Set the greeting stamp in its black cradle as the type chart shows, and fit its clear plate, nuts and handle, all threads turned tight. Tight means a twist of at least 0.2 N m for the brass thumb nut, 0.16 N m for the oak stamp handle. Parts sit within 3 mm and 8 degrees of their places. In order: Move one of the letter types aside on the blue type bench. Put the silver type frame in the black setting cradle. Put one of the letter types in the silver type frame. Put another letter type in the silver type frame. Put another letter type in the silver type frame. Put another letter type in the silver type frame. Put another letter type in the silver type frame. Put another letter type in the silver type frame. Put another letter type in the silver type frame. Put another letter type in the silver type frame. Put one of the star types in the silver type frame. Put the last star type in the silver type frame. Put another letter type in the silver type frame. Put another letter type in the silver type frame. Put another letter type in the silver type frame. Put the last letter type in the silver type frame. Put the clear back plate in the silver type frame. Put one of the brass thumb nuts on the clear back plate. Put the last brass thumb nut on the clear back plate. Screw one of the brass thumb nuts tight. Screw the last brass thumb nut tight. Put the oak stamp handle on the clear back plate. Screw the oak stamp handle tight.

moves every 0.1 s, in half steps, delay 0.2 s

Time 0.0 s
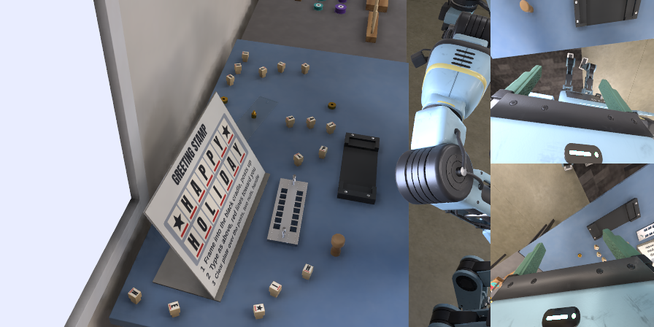C543 R636676547499600500447500415110e694649589 L612676474500600501553500584110e585650407

hold
B504501503
B513504511
B525509522
B537514532
B547518540
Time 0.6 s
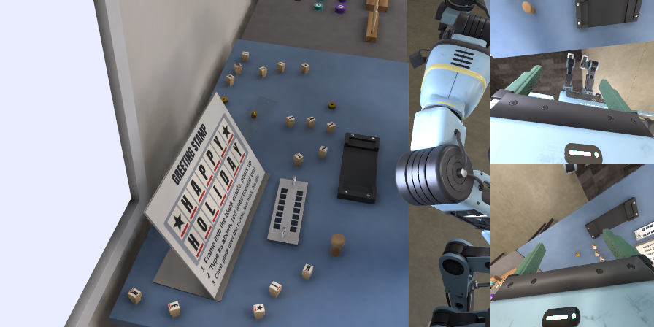C543 R632676546499600500448499414110e690649589 L609675472499600501552500586110e583650406

B553520546
B556521549
B557522550
B554521548
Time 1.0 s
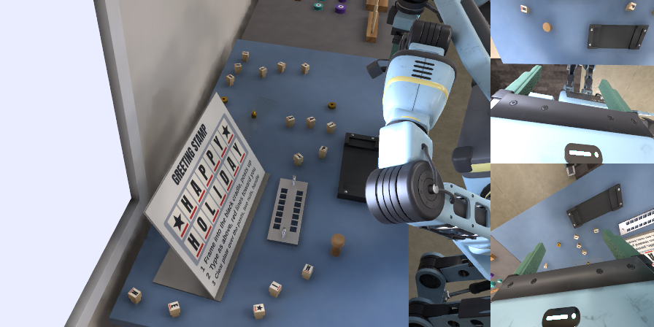C543 R598676540499600500460500408110e655649590 L585676464500600501540500592110e570650396

B549519544
B541515536
B531511527
B519507517
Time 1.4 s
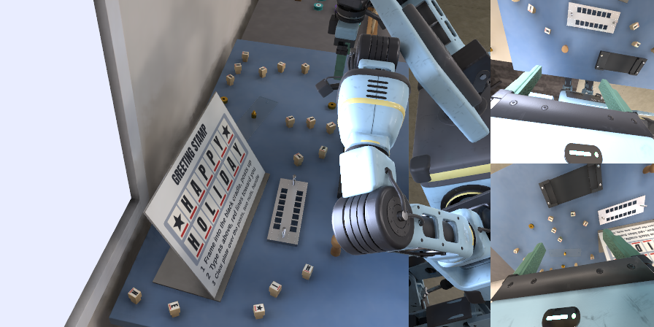C543 R563677528500600500473500404110e611649586 L561676451500600501527499596110e556650382

B508503507
hold
hold
hold
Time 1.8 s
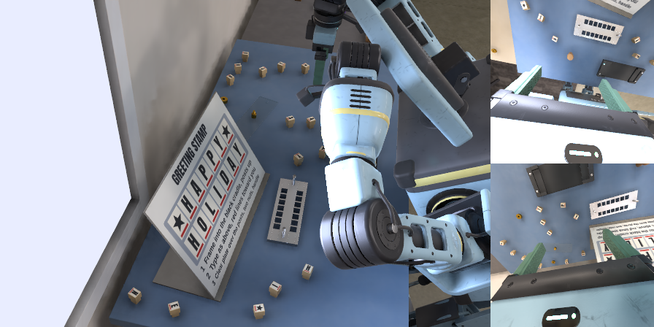C543 R552676524500600500478500403110e594649583 L554676447500600501522499597110e551650375

hold
hold
hold
hold
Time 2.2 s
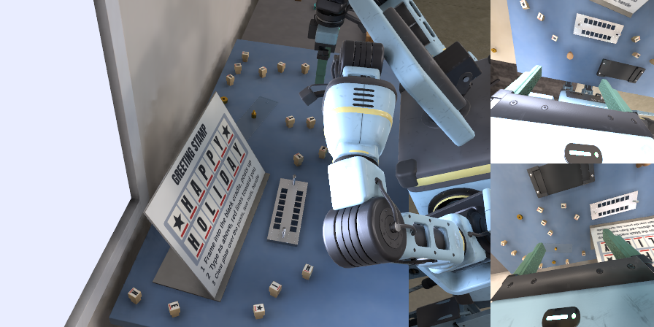C543 R553676524499600500477500403110e594649583 L555676447500600501523500597110e551650376

R494504501500514500460
R487510501502530501460
R481516504501548503460
R475522505501564503460e504494498
R469526508502578504473e504488493
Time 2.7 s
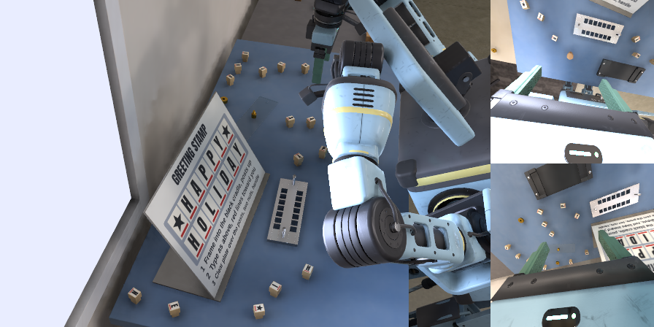C543 R552677524499600500467500406087e594649583 L555676447500600501523500597110e551650376

R467528507502586504500e493500493
R465530506502588504500e484508492
R464530508503586502500
R466528509504588500500
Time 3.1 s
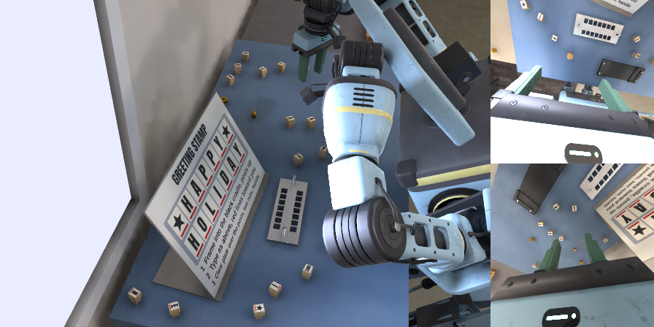C543 R545684526498600503416499446046e593649581 L555676447500600501523500597110e551650376

R469530508504588500500
R469530508506588502500
R467528507504588500500e479508484
R468530506503588499500
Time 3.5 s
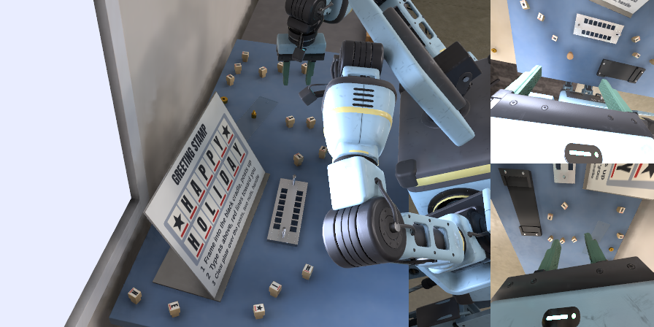C543 R538690528500600506400500502046e590649578 L555676447500600501523500597110e551650376

R470530507504588498500
R468530506504588498500
R468530506504588498500
R468530506502588497500e482504479
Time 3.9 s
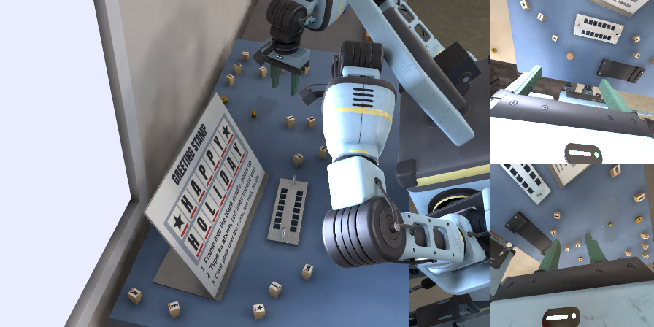C543 R531696529506600507423500564046e586650574 L555676447500600500523500597110e551650376

R466530504502588497500e484504480
R465532503502588497500e482510484
R463536505500588496500e481514485
R460542507498586496500e476532497
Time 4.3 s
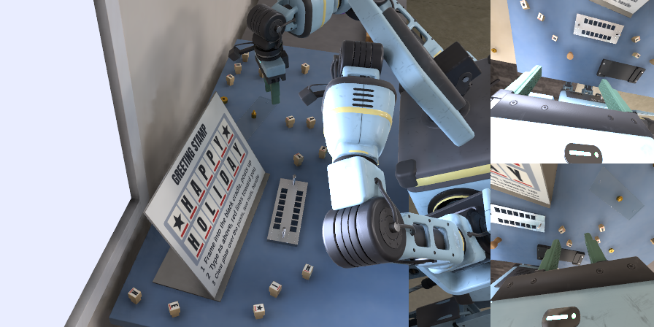C543 R523703531513599502481500598046e581651570 L555676447500600500523500597110e551650376

R455544507498588496500e476540501
R451550509498588496500
R447554509498588496500
R442558508497588498500
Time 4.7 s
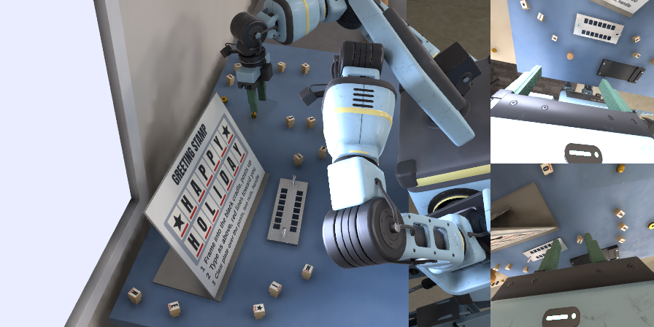C543 R514712532514599491547501588046e576658568 L555676447500600500523500597110e551650376

R440562512497586498500
R438564512497586498500
R436566514496586500500
R439560513494580501500
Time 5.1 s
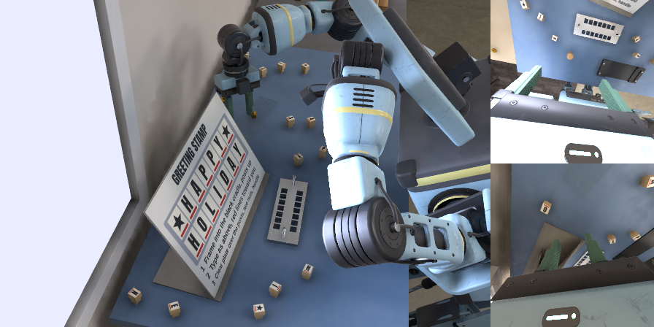C543 R500726535506598480595500531046e569668565 L555676447500600501523500597110e551650376

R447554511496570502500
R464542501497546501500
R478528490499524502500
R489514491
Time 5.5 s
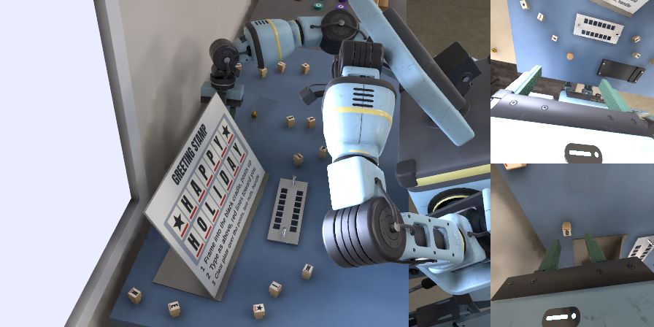C543 R489738538495597476598500479046e566675564 L555676447500600500523500597110e551650376

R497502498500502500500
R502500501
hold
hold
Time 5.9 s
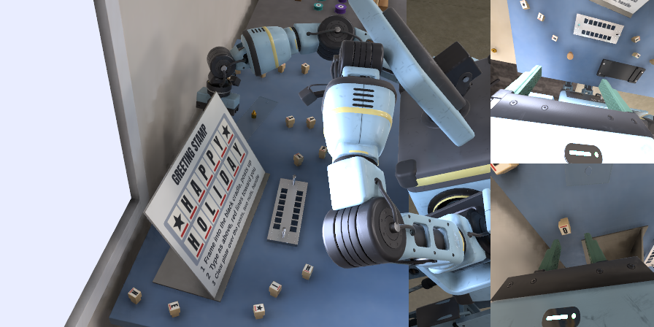C543 R485742537492597476595500469046e565677562 L555676447500600501523500597110e551650376

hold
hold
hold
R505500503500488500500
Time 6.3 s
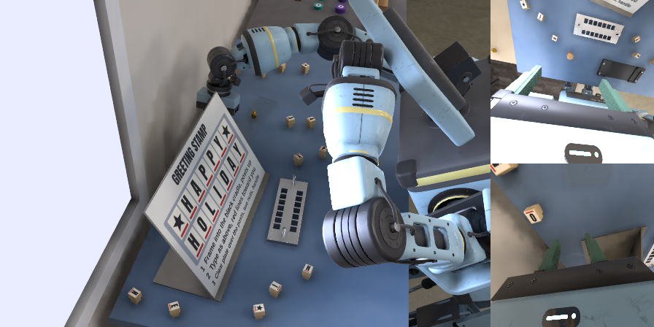C543 R486742537492597476595500469046e565677562 L555676447500600501523500597110e551650376

R511498509500470500500
R516496515500450500500
R522496521500434500500
R528496527500422500500
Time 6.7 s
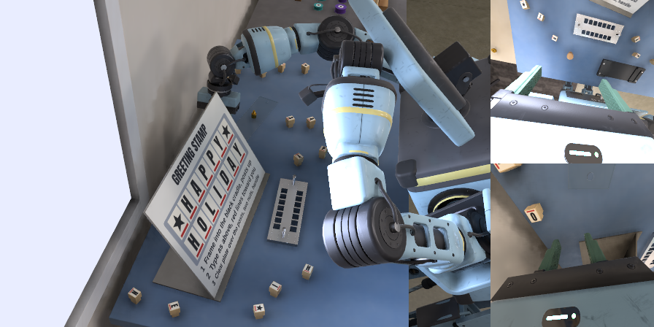C543 R487741538496597476599500484046e565679562 L555676447500600501523500597110e551650376

R531496529499416502500
R532496532500412500500
R532494532500410500500
R530494531500410500500
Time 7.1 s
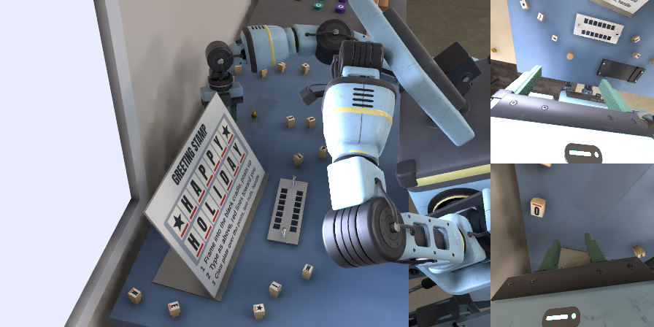C543 R493740543508597477593501536046e565681563 L555676447500600501523500597110e551650376

R531494534500410500500
R528494534500412500500
R528494534500412500500
R528494534500412500500
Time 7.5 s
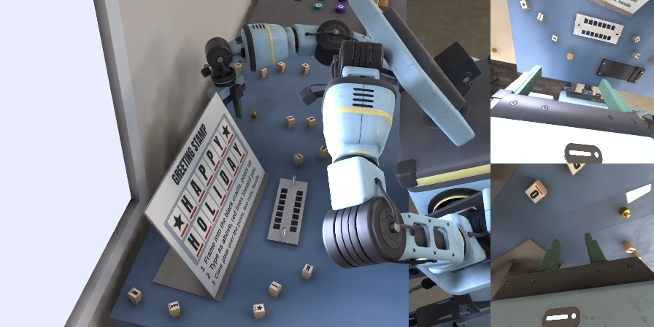C543 R500739550521597487549501587046e565681563 L555676447500600501523500597110e551650376

R525494535500410500500
R525494535500412500500
R523492534500412500500e528470534
R520494532500412500500e529474536
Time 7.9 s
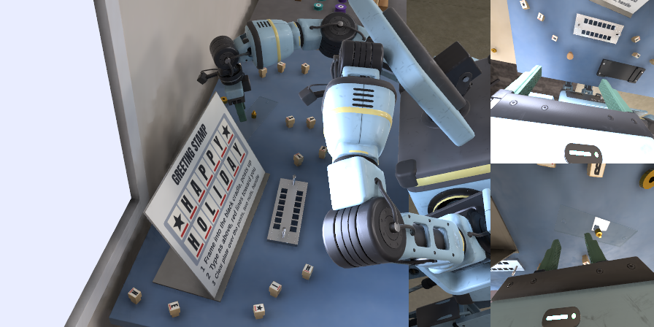C543 R507738559523597506475500597046e569677571 L555676447500600501523500597110e551650376

R518494528500412500500e530482538
R511496524500412500500e529486536
R501496517500412500500
R490498508500412500500
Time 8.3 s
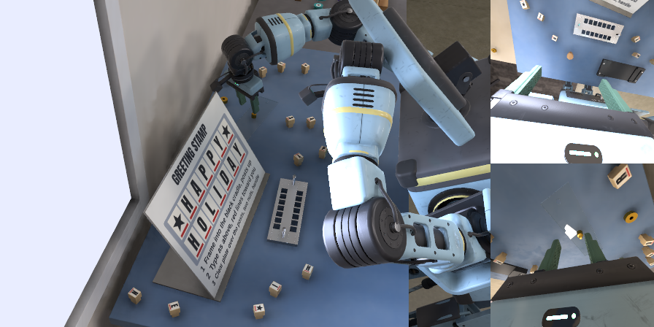C543 R511737565514597520420499559046e576672579 L555676447500600501523499597110e551650375

R481500500500412500500
R470502491500410500500
R459502483500412500500
R446502470500412500500e485508486
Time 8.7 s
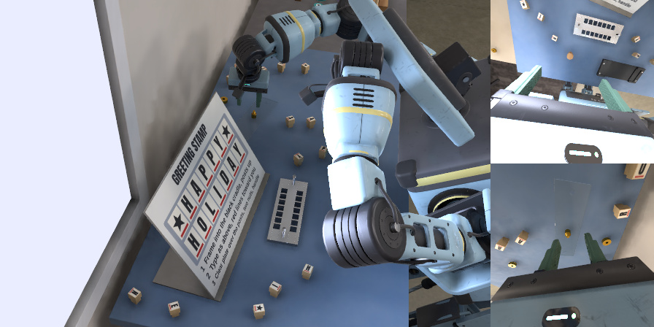C543 R509736567500597525400499504046e579672582 L555676447500600501523500597110e551650376

R437504462500412500500e477512476
R431506456500410500500e472520470
R431508456500412500500e468526465
R432508461500422500500e468530461
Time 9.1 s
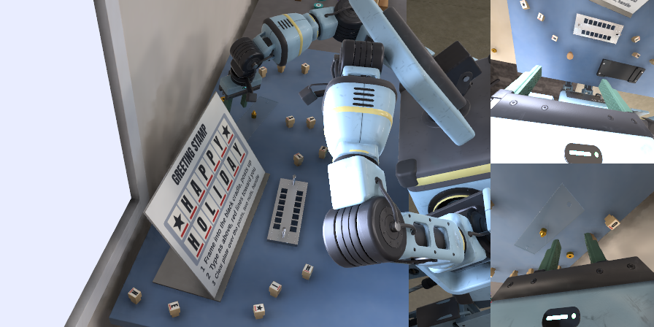C543 R497737561484597520420499440046e576674580 L555676447500600501523500597110e551650376

R437514469500436500500e465532454
R449520484499462502500
R462520500
R482514505502498501500
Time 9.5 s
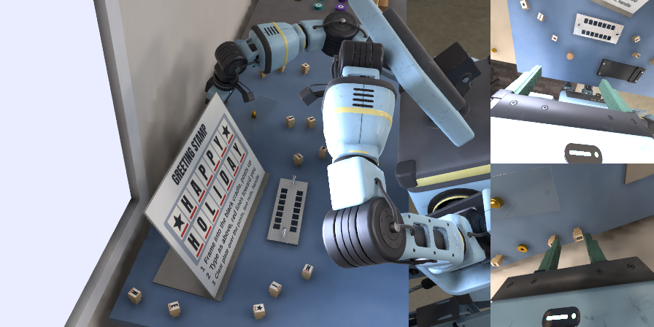C543 R483739553477597508467500406046e568681571 L555675447500600500523500597110e551650376

hold
hold
R499500502
R499500502
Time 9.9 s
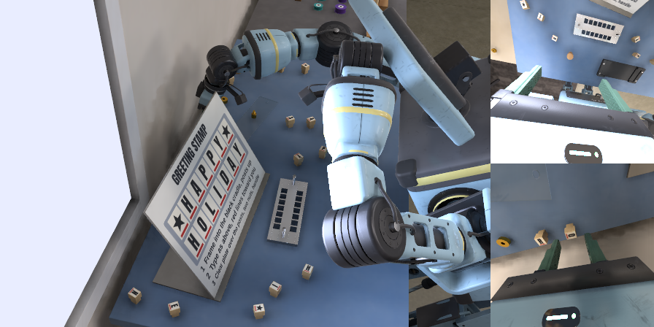C543 R477742553476597507473500404046e565684566 L555676447500600500523500597110e551650375

R499508502
R498524503
R495536504
R496538502
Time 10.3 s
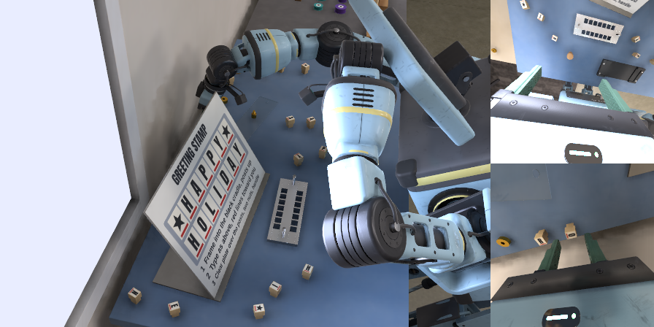C543 R477742553476597507473500404046e565685566 L555676447500600501523500597110e551650375

R497526501500500500463
R498512499
hold
hold
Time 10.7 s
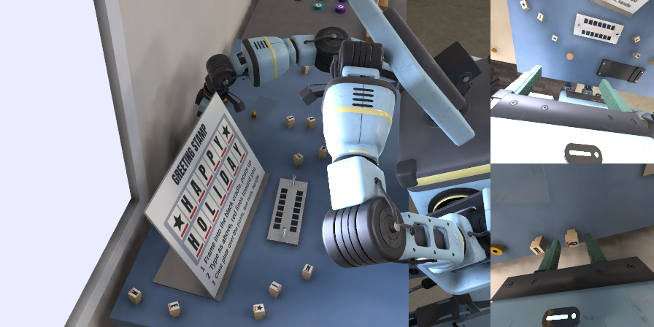C543 R476749554476597507473500404042e565689566 L555676447500600501523500597110e551650375

hold
hold
R506490499
R512476496
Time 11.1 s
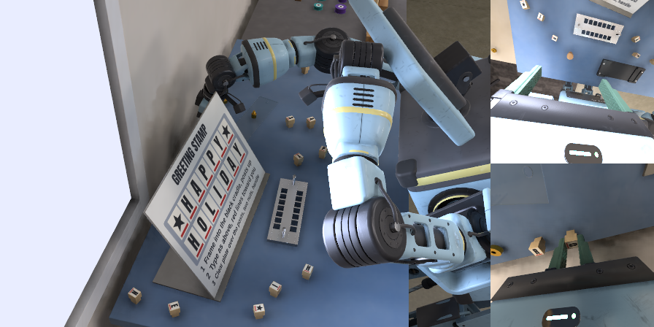C543 R476750554476597507473500404021e565689565 L555676447500600501523500597110e551650375

R531474492
R559486483
R582496476
R599498476e551466566
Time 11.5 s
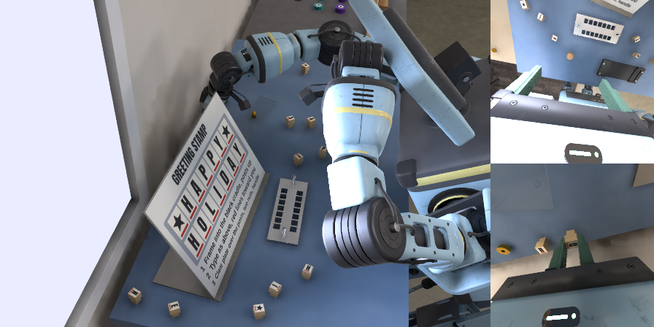C543 R481746552475597507473500404021e567686569 L555676447500600501523499597110e551650375

R609498475e550466558
R618498479
R626494481
R627494484
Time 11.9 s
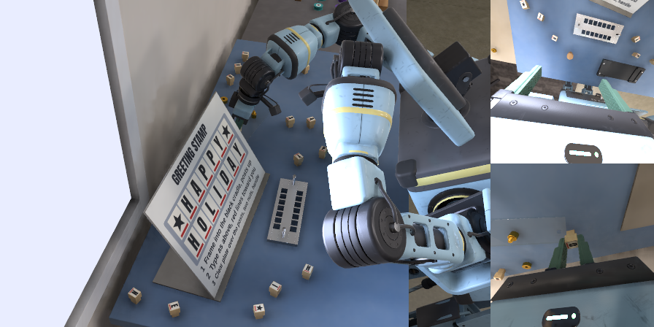C543 R504745546475597507473500404021e578678583 L555676447500600501523499597110e551650375

R626494486e557482544
R617494487e553484536
R602496489e542492527
R568510494
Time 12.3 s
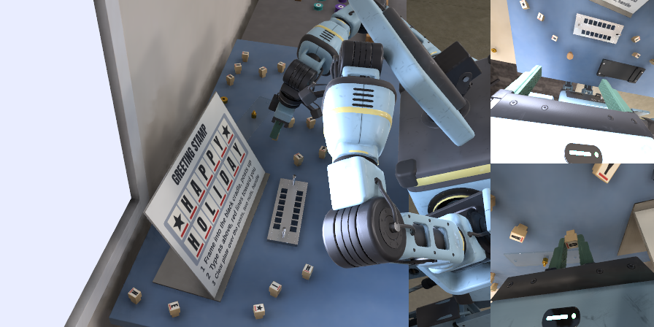C543 R534744542475597507473500404021e594674597 L555676447500600501523499597110e551650376

R533522497
R511518498
hold
hold
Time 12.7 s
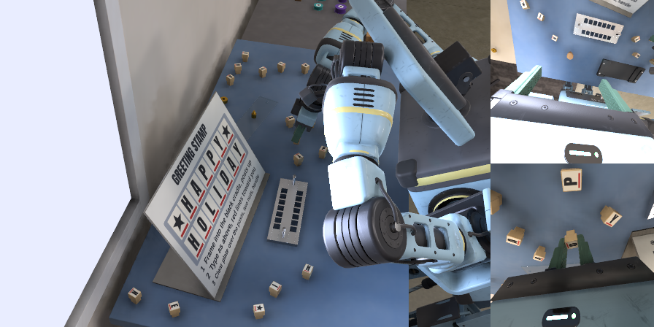C543 R544747541476597507473500404021e597674599 L555676447500600501523500597110e551650375

hold
R500506500
R502512501
R503514499
R500510500
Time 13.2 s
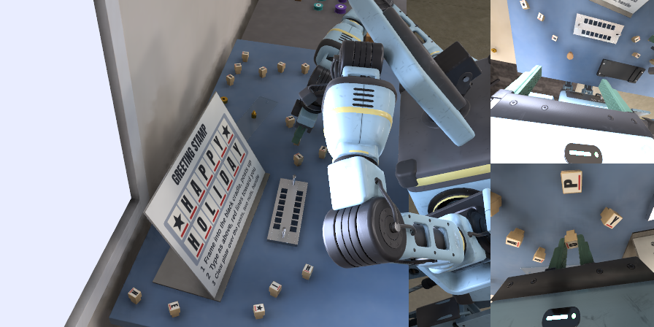C543 R544747540476597507473500404021e597675599 L555676447500600501523500597110e551650376

R500506500
R500504500500500500525
hold
hold
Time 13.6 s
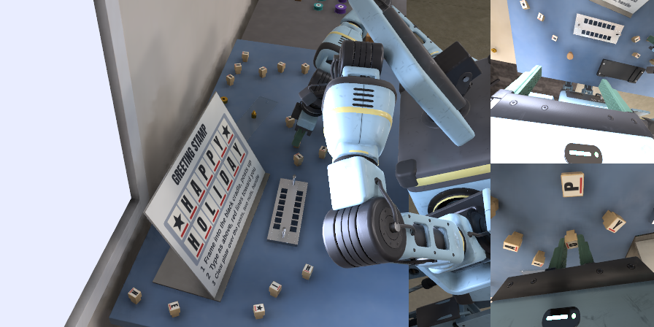C543 R544750540476597507473500404021e596676600 L555676447500600501523500597110e551650376

hold
R500496500
R500482500
R505466503
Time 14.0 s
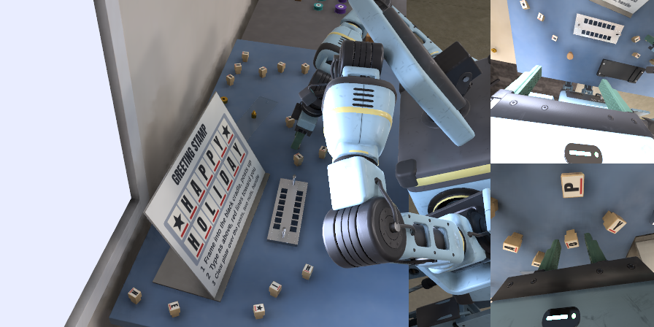C543 R544750540476597507473500404046e596676600 L555676447500600501523500597110e551650376

R523450520497500493500
R542440539495500485500
R554438553496500481500
R558440561495500478500
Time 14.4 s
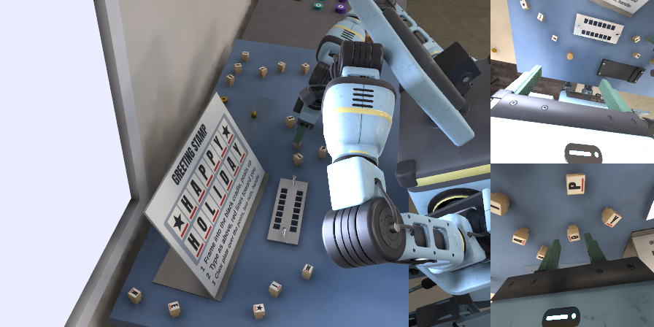C543 R547743542478597506473500404046e601674601 L554676447500600501523499597110e551650375

R554448563495500478500
R548456559496500481500e556524524
R535470546497500486500e539528518
R523482531498500492500e524520511
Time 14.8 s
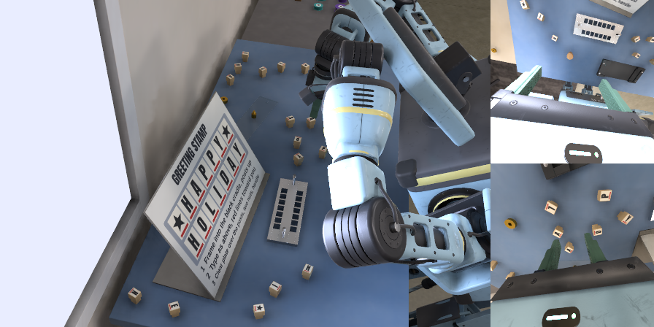C543 R559730555492600501473499404046e617674609 L555676447500600501523499597110e551650375

R511490516
hold
R500500500501500498500
hold
